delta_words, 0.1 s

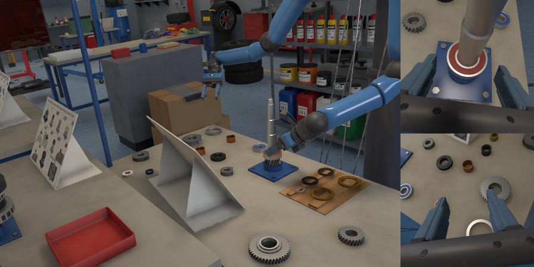R -8 491 1699, -23 64 -73, -96 0 30, 57. L 232 588 1243, -42 64 64, 83 0 55, 88. Base. Camera 695, -4 37 93, 99 11 0

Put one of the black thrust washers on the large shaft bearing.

R right 0 L right 21 up 17 near 27 ccw 6 close 15 B500500500
